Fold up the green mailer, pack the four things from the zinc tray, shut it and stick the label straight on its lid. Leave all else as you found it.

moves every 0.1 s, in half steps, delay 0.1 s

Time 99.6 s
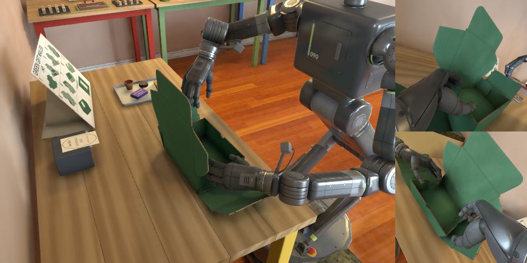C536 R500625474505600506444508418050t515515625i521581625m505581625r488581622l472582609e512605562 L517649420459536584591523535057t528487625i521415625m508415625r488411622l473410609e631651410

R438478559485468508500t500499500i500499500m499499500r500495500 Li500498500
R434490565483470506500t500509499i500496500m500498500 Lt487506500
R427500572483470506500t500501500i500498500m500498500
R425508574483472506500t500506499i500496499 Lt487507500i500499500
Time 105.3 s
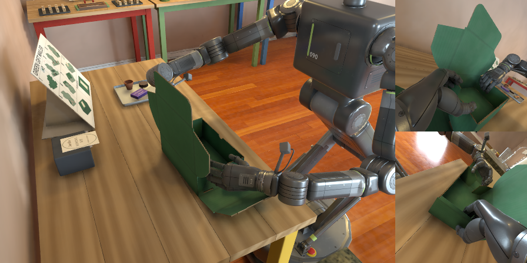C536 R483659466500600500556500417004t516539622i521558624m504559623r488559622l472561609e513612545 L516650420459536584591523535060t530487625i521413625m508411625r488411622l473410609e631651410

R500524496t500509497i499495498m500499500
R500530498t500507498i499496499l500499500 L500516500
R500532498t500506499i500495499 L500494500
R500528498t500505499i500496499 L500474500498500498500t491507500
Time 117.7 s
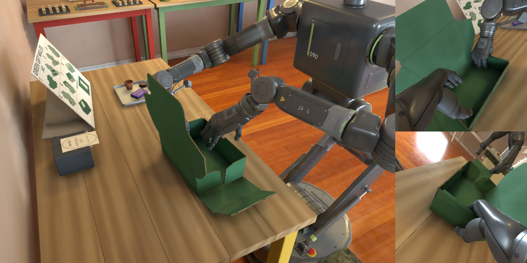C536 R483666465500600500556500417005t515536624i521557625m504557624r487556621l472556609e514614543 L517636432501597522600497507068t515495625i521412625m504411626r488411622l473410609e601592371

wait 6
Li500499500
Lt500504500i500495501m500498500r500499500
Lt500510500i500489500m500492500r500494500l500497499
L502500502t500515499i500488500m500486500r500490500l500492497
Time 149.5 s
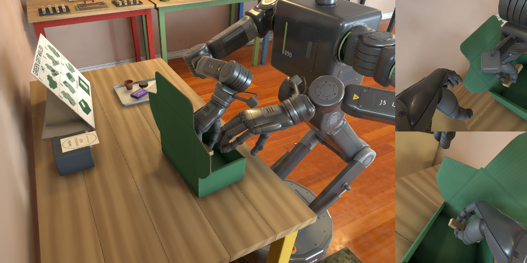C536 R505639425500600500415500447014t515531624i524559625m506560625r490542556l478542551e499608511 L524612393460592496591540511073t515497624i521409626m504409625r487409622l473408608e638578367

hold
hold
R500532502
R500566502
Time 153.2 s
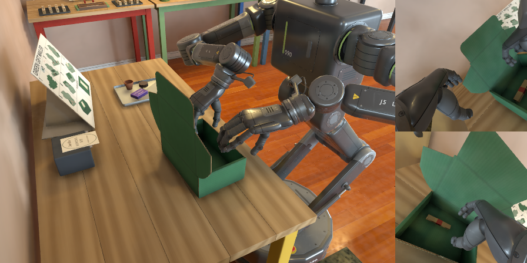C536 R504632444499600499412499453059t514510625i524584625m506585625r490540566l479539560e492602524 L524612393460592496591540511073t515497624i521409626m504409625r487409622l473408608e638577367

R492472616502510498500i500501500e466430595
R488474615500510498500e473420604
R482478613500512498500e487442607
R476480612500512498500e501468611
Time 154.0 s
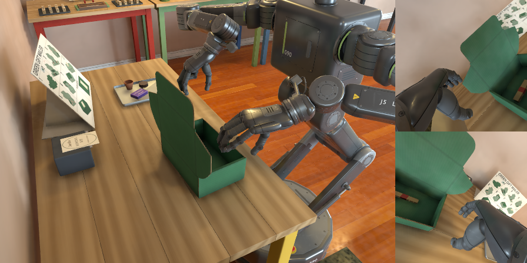C536 R495624489500600500406500467062t514509624i524585625m506586625r490540566l479539560e487584566 L524612393460592496591540511073t515497624i521409626m504409625r487409622l473408608e638577368

R447494602502512500500e556484620
R443496602502512500500e567490617
R442500600500512500500
R438502597500512500500
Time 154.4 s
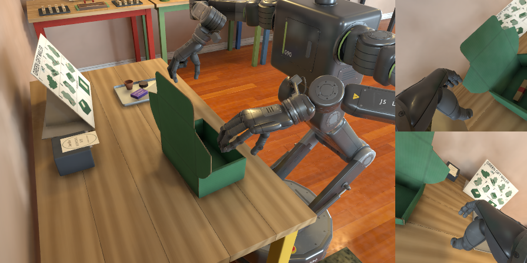C536 R485623510500600500403500475062t514509624i524585625m506586625r490540566l479539560e498582592 L524612393460592496591540511073t515497624i521409626m504409625r487409622l473408608e638577368

R436504593500512500500
R435506589500512500500
R436510581500510500500
R437512575500510500500
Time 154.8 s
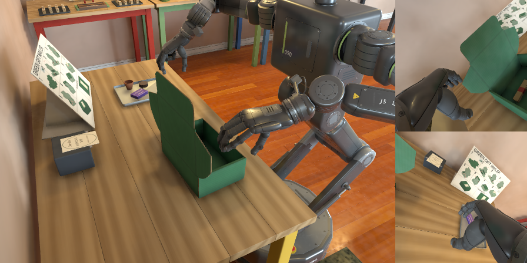C536 R472624529500600500401500483062t514509624i524585625m506586625r490540566l479539560e514579609 L524612393460592496591540511073t515497624i521409626m504409625r487409622l473408608e638577367

R433516570500510500500
R434520565500510502500
R433526558502508502500
R433530552502508500500
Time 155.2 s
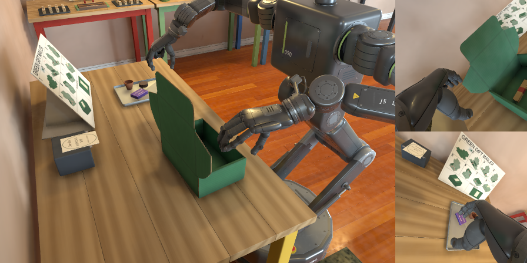C536 R459628543500600500401500490062t514509624i524585625m506586625r490540566l479539560e521577615 L524612393460592496591540511073t515497624i521409626m504409625r487409622l473408608e638577367

R432532546500508500500
R432534542500508500500
R433534540500508502500
R433536540500508502500
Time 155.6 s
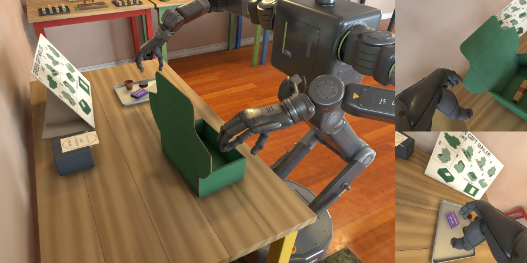C536 R445635552501600500400501495062t514509624i524585625m506586625r490540566l479539560e520578614 L524612393460592496591540511073t515497624i521409626m504409625r487409622l473408608e638577367

R433534540500508502500
R433536540500506500500
R433536540502506500500
R433534540502508502500e469512474
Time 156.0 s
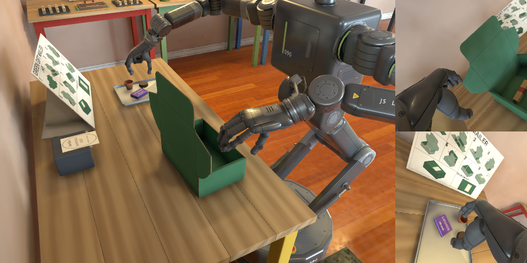C536 R431642561501600500400501500062t514509624i524585625m506586625r490540566l479539560e516581611 L524612393460592496591540511073t515497624i521409626m504409625r487409622l473408608e638577367

R431534540500508502500
R431532540500508502500
R448528532
R474514517
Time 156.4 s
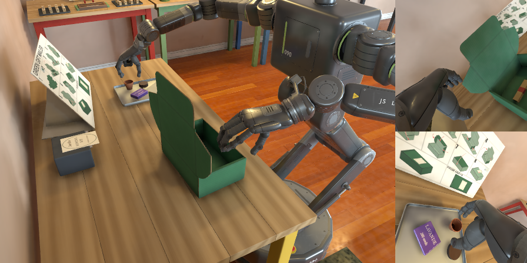C536 R417650569501600500400501505062t514509624i524585625m506586625r490540566l479539560e510584605 L524612393461592496591540511073t515497624i521409626m504409625r487409622l473408608e638577367

hold
hold
R502496498
hold
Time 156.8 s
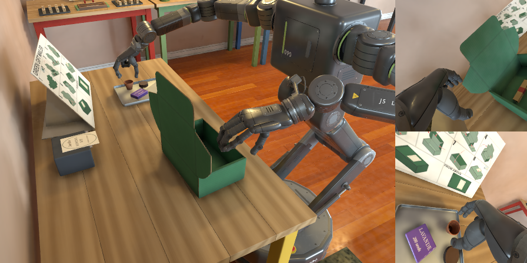C536 R415651570500600500400500505062t514509624i524585625m506586625r490540566l479539560e508585604 L524612393460592496591540511073t515497624i521409626m504409625r487409622l473408608e638577367

hold
R500498496
hold
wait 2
R502518500
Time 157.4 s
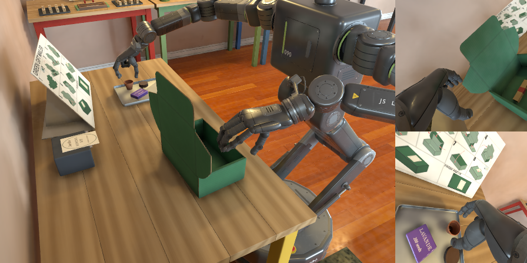C536 R415651570500600500400500505062t514509624i524585625m506586625r490540566l479539560e508585603 L524612393461592496591540511073t515497624i521409626m504409625r487409622l473408608e638577367

R502538500
R502544500
R500534500t501503500i500497500m500497500
R502524500t501505500i500495500m500495500
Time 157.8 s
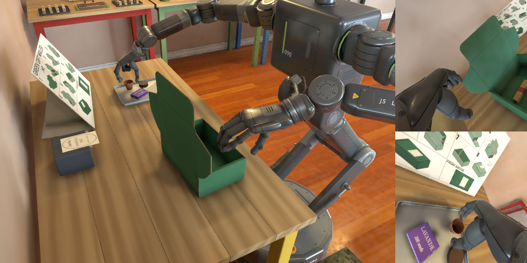C536 R415657570500600500400500505062t514509624i524585625m506586625r490540566l479539560e508587603 L524612393461592496591540511073t515497624i521409626m504409625r487409622l473408608e638577367

R502514500
Rt500504500i500495500m500495500
R500500500t500504500i500495500m500495500
Rt500504500i500495500m500495500
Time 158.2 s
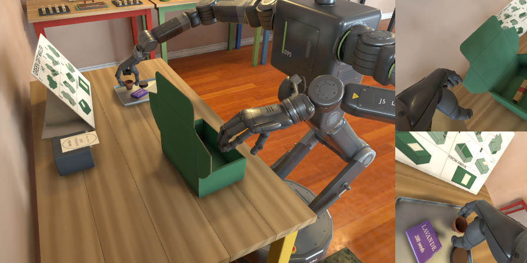C536 R415661570500600500400500505052t515513624i524580625m506580625r490540566l479539560e507588602 L524612393461592496591540511073t515497624i521409626m504409625r487409622l473408608e638577367

Rt500504500i500495500m500495500
Rt500504500i500495500m500495500
Rt500504500i500495500m500495500
Rt500504500i500495500m500495500
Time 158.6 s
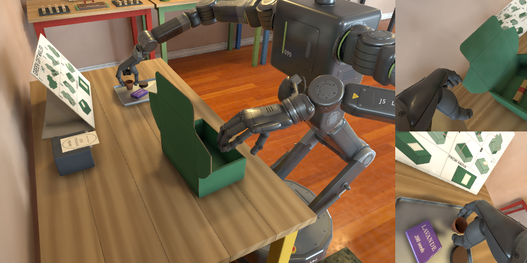C536 R415661570500600500400500505041t515518624i524574625m506574625r490540566l479539560e507588602 L524612393461592496591540511073t515497624i521409626m504409625r487409622l473408608e638577367

Rt500504500i500495500m500495500
Rt500499500i500494500m500501500
Rt500504499i500498499m500499499
Rt500511498i499497499m500497499r500501498l500500498
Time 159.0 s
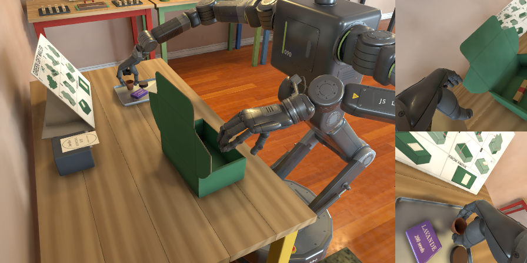C536 R415661570500600500400500505036t515519625i524569626m506571626r490540566l479539560e507588602 L524612393461592496591540511073t515497624i521409626m504409625r487409622l473408608e638577367

Rt501516497i499496498m500494498r500500497
Rt501511498i499496499m500495499l501500497
Ri499494499m500494499r500500497
Rt501510498r500500497l501501498
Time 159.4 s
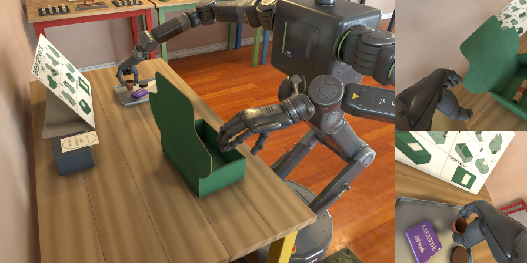C536 R415661570500600500400500505034t515521624i524570625m506571625r490540563l479539557e507588602 L524612393461592496591540511073t515497624i521409626m504409625r487409622l473408608e638577367

Rl500500498
Rt501511498m500494498r500500497l500500498
Rt501512498l500500498
R502496498r500501497l500501498
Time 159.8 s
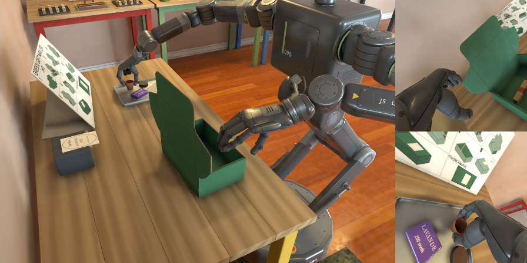C536 R415661570500600500400500505034t516520624i524569625m506571625r490540560l479540555e507588602 L524612393461592496591540511073t515497624i521409626m504409625r487409622l473408608e638577367

R502480498t500513498l500501498
R500460498l500501498
R503434494r499501499l500501498
R510422487500498500500i499494498m500494498r499501499
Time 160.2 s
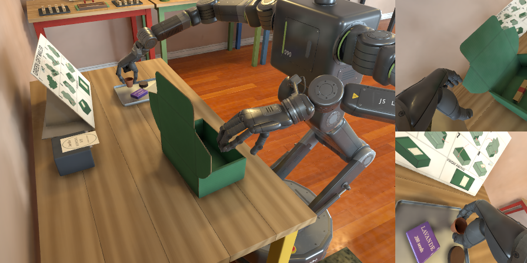C536 R415656570500600500400500505034t515521624i524569625m506571625r491541557l479541552e508587603 L524612393461592496591540511073t515497624i521409626m504409625r487409622l473408608e638577367

R529432461500490500500t501514497
R548458433500480500500m500493498r500501499
R563480415500474500500t501515497i499493499
R566486407500474498500r500501499
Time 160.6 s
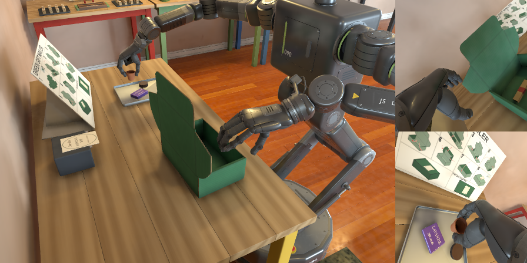C536 R422644560499600500400499496034t515521624i523569625m506571625r490542556l478542551e510584606 L524612393461592496591540511073t515497624i521409626m504409625r487409622l473408608e638577367

R568490405500474498500e498490500
R568490401500472500500e495494495
R568490403500472500500
R568490405500474498500
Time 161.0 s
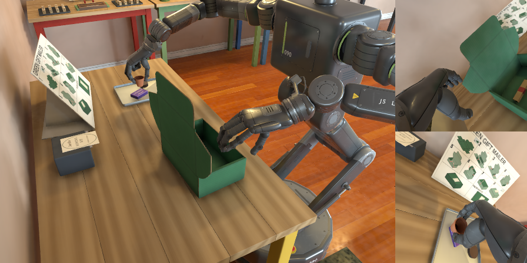C536 R436642541499600500403499477034t515521624i523569625m506571625r490543556l478542551e511582606 L524612393460592496591540511073t515497624i521409626m504409625r487409622l473408608e638577367

R566490407498474498500
R566490403498472500500
R568490403500472500500
R568490403500474500500e470506466
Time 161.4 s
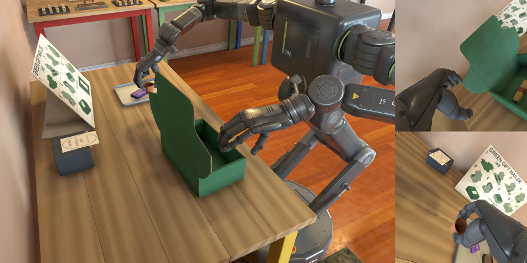C536 R449641522500600500408500460034t515521624i523569625m506571625r490543556l478542551e508584603 L524612393461592496591540511073t515497624i521409626m504409625r487409622l473408608e638577367

R568490405500474498500
R568488405500474498500
R568488405500472500500
R568488405498472500500
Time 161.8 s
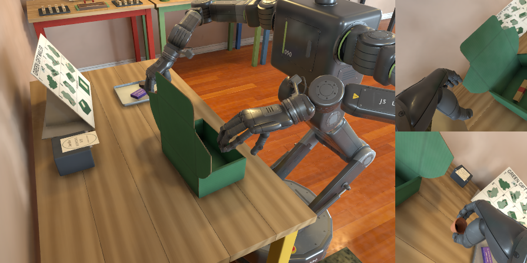C536 R463639503500600501417500444034t515521624i523569625m506571625r490543556l478542551e501586595 L524612393461592496591540511073t515497624i521409626m504409625r487409622l473408608e638577367

R566490405498472500500
R568490405498472500500e462508429
R568490407500474500500
R568490407500474500500
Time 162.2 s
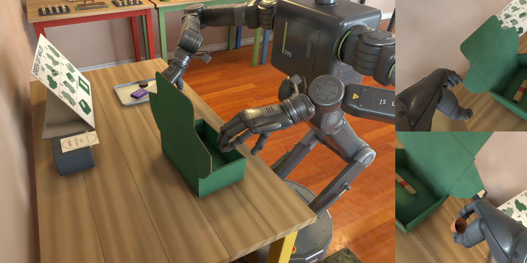C536 R476637483500600500430500428034t515521624i523569625m506571625r490543556l478542551e494589583 L524612393461592496591540511073t515497624i521409626m504409625r487409622l473408608e638577367

R566490407500474500500
R566490405500472500500
R568490407500472498500e479502405
R568488407498474500500e485498404
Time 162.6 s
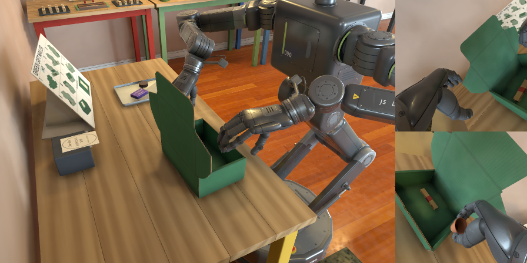C536 R490635464500600501445500417034t515521624i523569625m506571625r490543556l478542551e488591565 L524612393460592496591540511073t515497624i521409626m504409625r487409622l473408608e638578367

R567488409498474500500e492498402
R570490406498472500500e498500397
R567490409500474500500
R565490409498474500500
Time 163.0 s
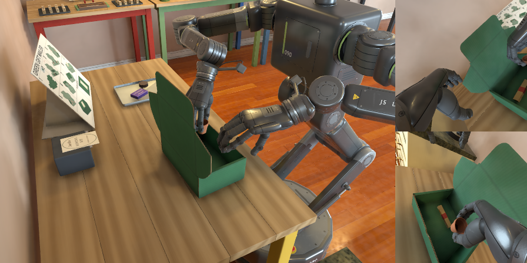C536 R504634445500600500461500408034t515521624i523569625m506571625r490543556l478542551e486591545 L524612393461592496591540511073t515497624i521409626m504409625r487409622l473408608e638577367

R560502417498476500500
R551512432498480500500
R531510461500488500500
R512502487
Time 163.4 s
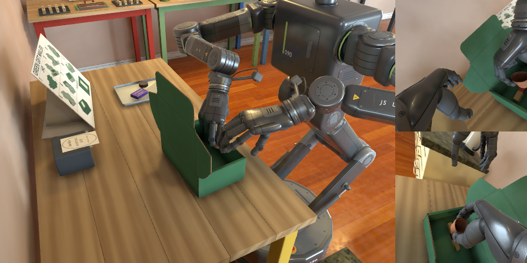C536 R515635429500600500476500403034t515521624i523569625m506571625r490543556l478542551e488592526 L524613393461592496591540511073t515497624i521409626m504409625r487409622l473408608e638577367

hold
R500498504498500500500
hold
hold
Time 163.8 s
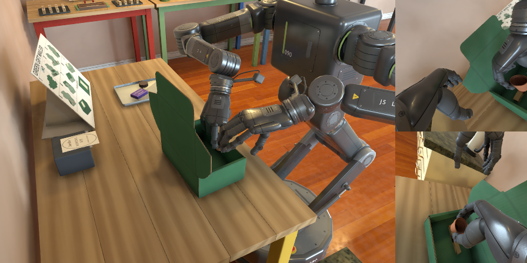C536 R515635428500600500477500403034t515521624i523569625m506571625r490543556l478542551e489592524 L524612393460592496591540511073t515497624i521409626m504409625r487409622l473408608e638577367

hold
hold
R501496506
hold
hold
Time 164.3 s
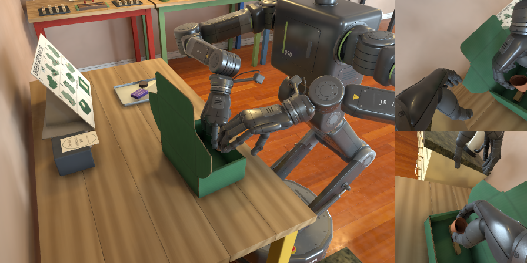C536 R515635428500600500477500403034t515521624i523569625m506571625r490543556l478542551e489593525 L524612393460592496591540511073t515497624i521409626m504409625r487409622l473408608e638577367

hold
R500532502
R502568502e508534501
R503590504e509544505
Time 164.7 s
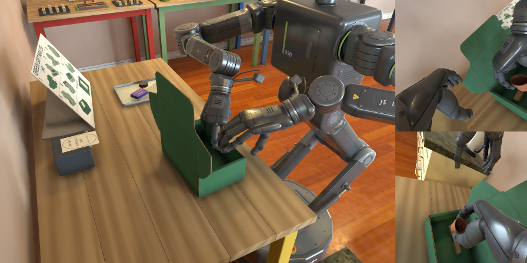C536 R515636428500600500477500403034t515521624i523569625m506571625r490543556l478542551e489593525 L524612393460592496591540511073t515497624i521409626m504409625r487409622l473408608e638577367

R502584504
R502576504
R502564504
R502544502
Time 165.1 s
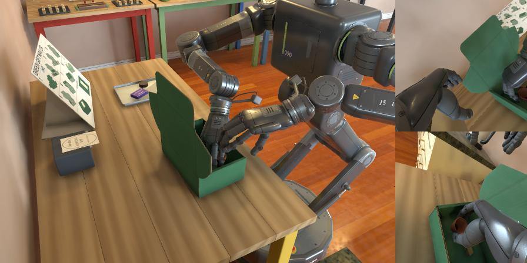C536 R516654429500600500477500403034t515521624i523569625m506571625r490543556l478542551e491603526 L524612393461592496591540511073t515497624i521409626m504409625r487409622l473408608e638577367

R502530502t501511498i500495499m500494498
R500514502t500504500i500498500m500498500
Rt500499500i500501500m500501500
Rt500499500i499502500m500502500
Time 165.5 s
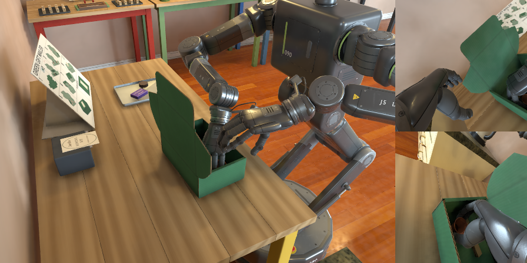C536 R516661429500600500477500403034t515520624i524569626m506571625r490543556l478542551e493607526 L524612393460592496591540511073t515497624i521409626m504409625r487409622l473408608e638577367

Rt500498500i500502500m500502500
Rt500498500i500503500m500503500
Rt500495500i500507500m500506500r500499501l500499501
Rt500492500i500511500m500509500r500497503
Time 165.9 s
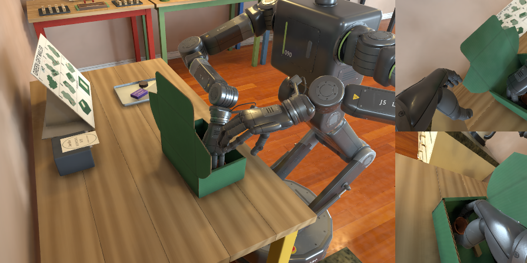C536 R516661429500600500477500403039t515518624i524571626m506573625r490543556l478542551e493607527 L524612393461592496591540511073t515497624i521409626m504409625r487409622l473408608e638577367

Rt500494500r500498506l500498505
Rl501499504
Rr500500503l501498504
Rr500500502l501499504
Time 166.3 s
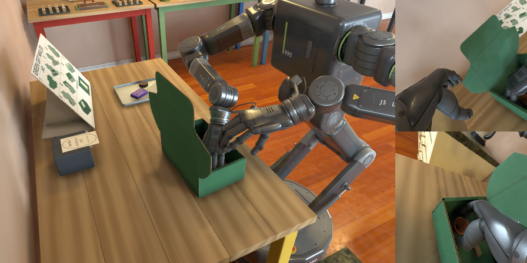C536 R516661429500600500477500403055t515512625i524582626m506582625r490540561l478540555e493607527 L524612393460592496591540511073t515497624i521409626m504409625r487409622l473408608e638577367

Rr500500502l500500504
Rr500500502
Rr500500502
Rr500500502
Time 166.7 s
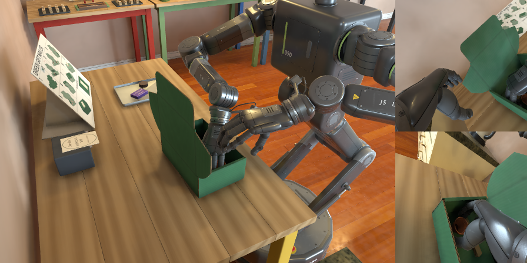C536 R516661429500600500477500403056t515511624i524582626m506582625r490540564l478539559e493607527 L524612393460592496591540511073t515497624i521409626m504409625r487409622l473408608e638577367

Rr500500502
hold
R502488502
R502470502
R500444502
R500420502e485452492
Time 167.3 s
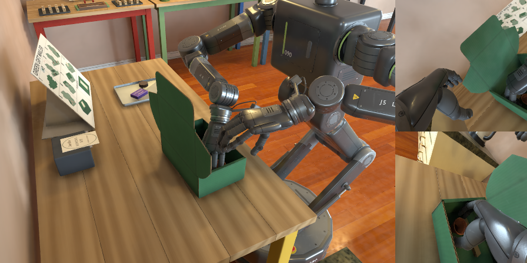C536 R516659429500600500477500403056t515511624i524582626m506582625r490540566l478539560e492606527 L524612393460592496591540511073t515497624i521409626m504409625r487409622l473408608e638577367

R497406508500502500500t500497500i500503500m500503500
R490410519500504500500
R477432542500508500500m500503500
R464458566500512500500
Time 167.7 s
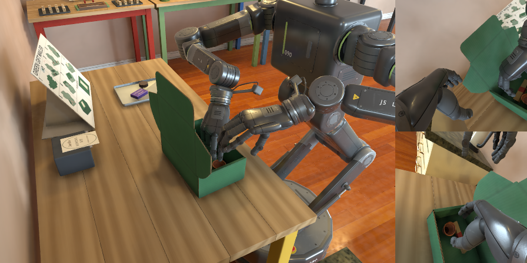C536 R515642430500600500476500403060t515509625i524584626m506584625r490540566l478539560e489596527 L524612393460592496591540511073t515497624i521409626m504409625r487409622l473408608e638577367

R453482585500516500500
R446496596500518500500e490492596
R444500600500520500500e496488602
R444500600502520500500
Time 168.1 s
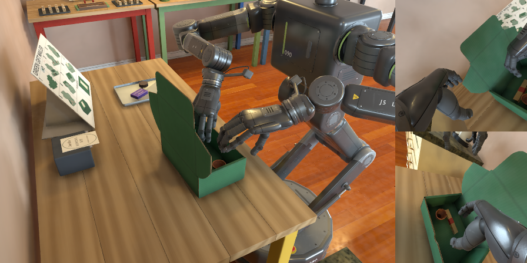C536 R506637445500600500466500406061t515508624i524585626m506585625r490540566l478539560e486594543 L524612393460592496591540511073t515497624i521409626m504409625r487409622l473408608e638577367

R446502600502520500500
R444502600500520500500
R444502600500520500500
R444502600500520500500
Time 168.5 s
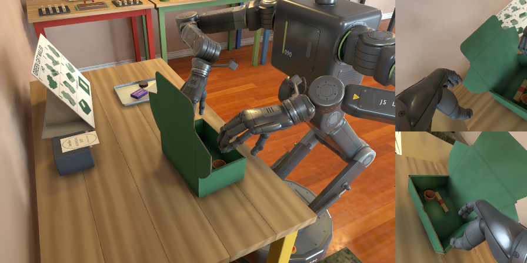C536 R495638465500600500453500412062t515508624i524585626m506585625r490540566l478539560e488592564 L524612393460592496591540511073t515497624i521409626m504409625r487409622l473408608e638577368

R444502600500520500500e535478597
R444502600500520500500
R441502602502520498500
R444502600502520498500
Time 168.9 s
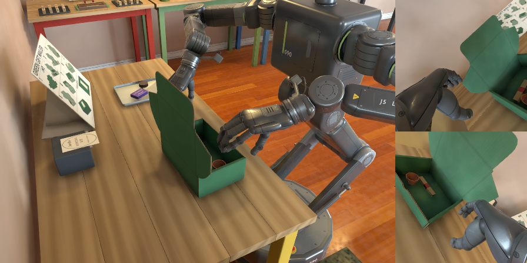C536 R483638485500600499441499419062t515508624i524585626m506585625r490540566l478539560e495589585 L524612393460592496591540511073t515497624i521409626m504409625r487409622l473408608e638577368

R444502598500520500500
R444502598500520500500
R442502600500520500500
R444502598500520500500
